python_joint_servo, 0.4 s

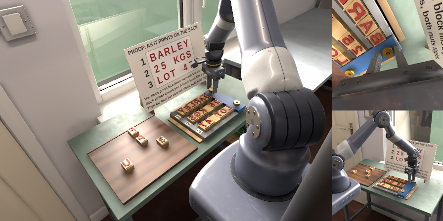R joints 35 60 74 0 47 -110, 487 -302 57, 0 0 -100, 96 -27 0, 35. Torso joints 507. Base. Camera -56 364 621, 63 -46 -63, -64 -77 -8
arm.servo_j([0.615, 1.039, 1.287, -0.004, 0.818, -1.913])
arm.gripper.move(0.035)
torso.move(0.507)
base.move(0.000, 0.000, 0.000)

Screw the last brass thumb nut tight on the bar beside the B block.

arm.servo_j([0.616, 1.039, 1.289, -0.001, 0.812, -2.338])
arm.gripper.move(0.015)
